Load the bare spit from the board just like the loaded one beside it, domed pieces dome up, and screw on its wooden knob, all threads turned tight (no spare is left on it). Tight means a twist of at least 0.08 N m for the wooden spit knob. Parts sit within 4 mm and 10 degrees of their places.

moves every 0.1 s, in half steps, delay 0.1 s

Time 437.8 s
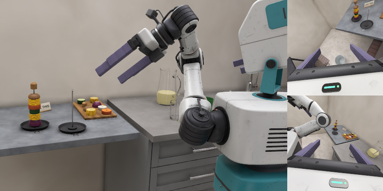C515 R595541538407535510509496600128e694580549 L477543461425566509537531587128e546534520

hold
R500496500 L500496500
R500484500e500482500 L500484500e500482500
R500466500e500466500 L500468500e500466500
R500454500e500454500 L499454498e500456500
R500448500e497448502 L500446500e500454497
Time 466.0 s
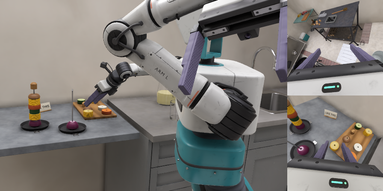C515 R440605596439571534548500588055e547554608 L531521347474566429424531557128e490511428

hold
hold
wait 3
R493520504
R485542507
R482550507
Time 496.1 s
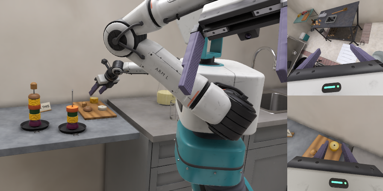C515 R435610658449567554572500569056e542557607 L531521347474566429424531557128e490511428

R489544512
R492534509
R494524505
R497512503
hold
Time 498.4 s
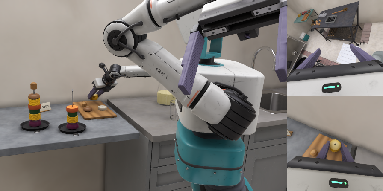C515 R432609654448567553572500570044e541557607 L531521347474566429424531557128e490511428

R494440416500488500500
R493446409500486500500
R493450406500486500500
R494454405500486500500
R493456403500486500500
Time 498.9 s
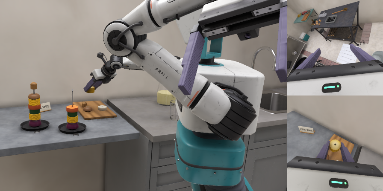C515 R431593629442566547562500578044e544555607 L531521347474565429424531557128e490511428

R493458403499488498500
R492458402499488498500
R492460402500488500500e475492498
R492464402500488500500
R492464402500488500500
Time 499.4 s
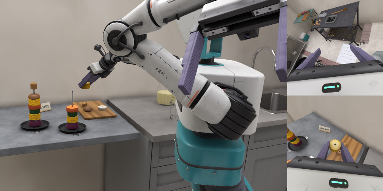C515 R429582602437566540553499585044e538553606 L531521347474565429424531557128e490511428

R492468399497488500500
R489468398498488501500
R489472398500486500500
R492472399500486500500
R493476400500486500500
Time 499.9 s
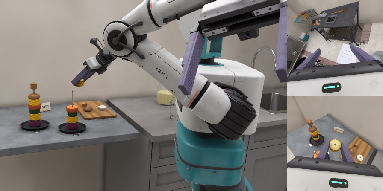C515 R426574574432566532542500591044e524553601 L531521347474566429424531557128e490511428

R491482407500488500500e445490473
R492496433
R496506459
R498508483
R499504496500498500500
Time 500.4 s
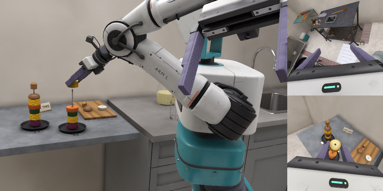C515 R425572558431566528538500593044e514552596 L531521347474566429424531557128e490511428

R500500500
hold
R500500500
R500504500
R500510500499500498500
R500512500
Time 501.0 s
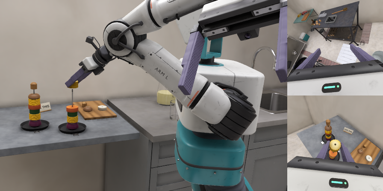C515 R425573558431567528537500593044e515553596 L531521347474566429424531557128e490511428

R500510500
R501510502
R501510502
R500510500
R500510500
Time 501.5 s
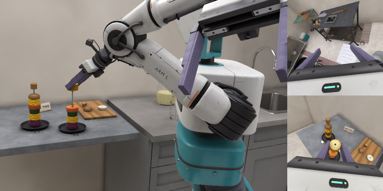C515 R425576558431567527537500593044e515554597 L531521347474566429424531557128e490511428

R500506500
hold
hold
R500532500
R500566500
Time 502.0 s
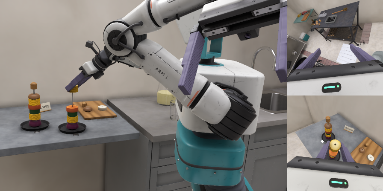C515 R425578558431567527537500593044e516555597 L531521347474566429424531557128e490511428

R500574500
R500562500
R502544499
R502528499500500500513
R500512500
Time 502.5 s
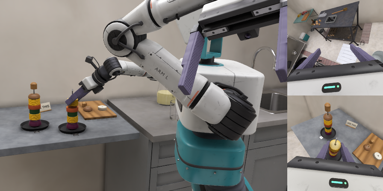C515 R425594558431567527537500593044e518560598 L531521347474566429424531557128e490511428

hold
hold
hold
hold
R523480499
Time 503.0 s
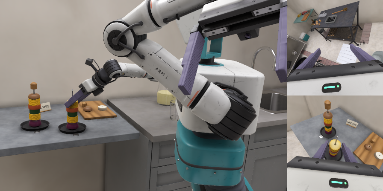C515 R425595558431567527537500593057e518561598 L531521347474566429424531557128e490511428

R544462502
R552460524500504500500
R549468550500508500500
R538482575499510498500
R529494591499512498500
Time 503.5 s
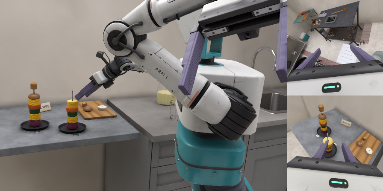C515 R437586568432567530541500591057e531556604 L531521347474566429424531557128e490511428

R521504598500512497500
R512510600500512497500
R505520598499512498500
R498528599499512498500
R493534596499512498500
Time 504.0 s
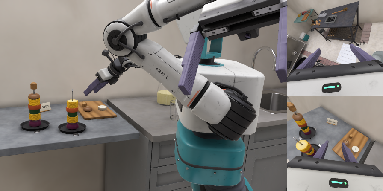C515 R440591596437569537551500586057e547553608 L531521347474566429424531557128e490511428

R487538593499512498500
R484546585502510499500
R483552572502508499500
R485548547500504500500
R487536525
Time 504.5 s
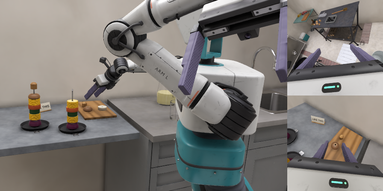C515 R436603616442570542558500581057e548554608 L531521348474566429424531557128e490511428

R492518509
hold
hold
hold
hold
R493524504
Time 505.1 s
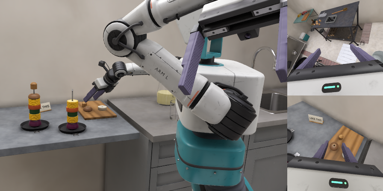C515 R435605618441569542558500581057e547555608 L531521347474566429424531557128e490511428

R485544507
R484550509
R487544509e483504499
R491534508
R492522507
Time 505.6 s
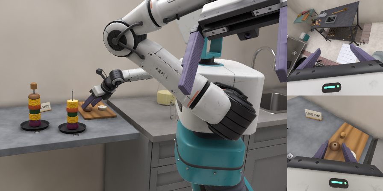C515 R431617620441569542558500581057e543557607 L531521347474566429424531557128e490511428

R497514503
R498504501
hold
hold
R500500500500500500497
R500500500500500500496
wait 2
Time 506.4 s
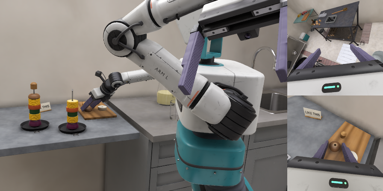C515 R431619620441569542558500581054e543558607 L531521347474566429424531557128e490511428

R500500500500500500497
hold
R500500500500500500497
hold
hold
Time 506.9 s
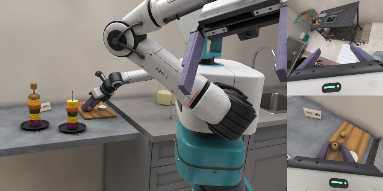C515 R431618620441569542558500581048e543558607 L531521347474566429424531557128e490511428

hold
R500466487
R498432473
R495418454500496500500
R493420437500492500500
R491424426500490500500
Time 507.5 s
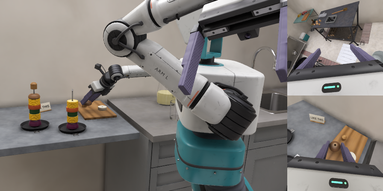C515 R430605613440569541556500583048e542556607 L531521347474566429424531557128e490511428

R490428421500488500500
R492432420500488500500
R492434417499490498500
R491436416499490498500
R491440413500488500500
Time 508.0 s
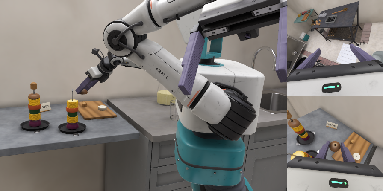C515 R428585590437570534548500588048e532555605 L531521348474565429424531557128e490511428

R491446410500490500500e446486480
R491450407500492500500e439482476
R491462407500492500500
R491476413500490500500
R493492437
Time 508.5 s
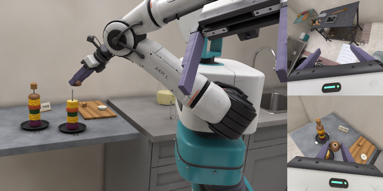C515 R426572565434570528539500592048e517551597 L531521347474566429424531557128e490511428

R497508463
hold
R500504497500498500500
hold
hold
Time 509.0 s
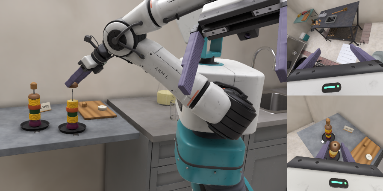C515 R425573558433570527537500593048e514552596 L531521347474566429424531557128e490511428

hold
R498504501
R498508501
R500512500
R500512500
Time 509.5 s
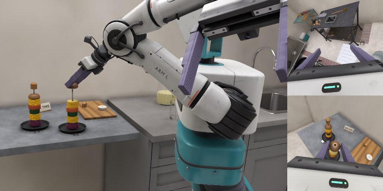C515 R425574558433570526537500593048e514552596 L531521347474566429424531557128e490511428

R500512500
R500510500
R500510500
R502510499
hold
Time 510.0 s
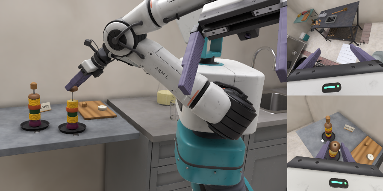C515 R425577558433570526537500593048e515553596 L531521347474566429424531557128e490511428

R500502500
hold
hold
R500524500
R500544500
R500544500
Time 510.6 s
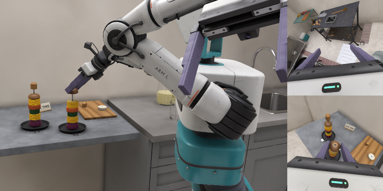C515 R425582558433570526537500593048e516555597 L531521347474566429424531557128e490511428

R500532500
R500524500
R500516500500502500512
R500510500
hold
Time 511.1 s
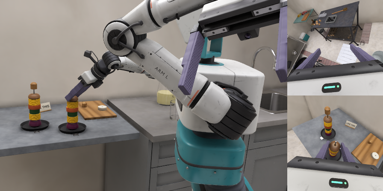C515 R425588558433569527538500593048e516558597 L531521347474566429424531557128e490511428

hold
hold
hold
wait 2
R521482500
R544466505
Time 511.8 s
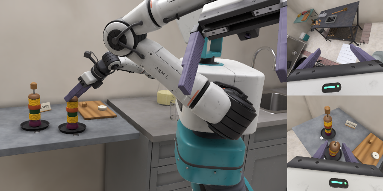C515 R425588558434570527538500593060e517557598 L531521347474566429424531557128e490511428

R552472529500504500500
R550490558500508500500
R541508581500510500500
R533520593500510500479
R519524599500510500500
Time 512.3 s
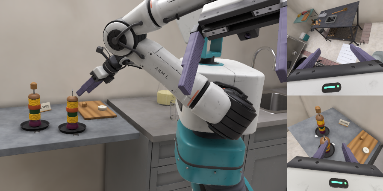C515 R438585572435569531543500590060e535555605 L531521347474566429424531557128e490511428

R508526601502510499500
R495526602503512500500
R487526601501512502500
R481526601501512502500
R477524599501512502500
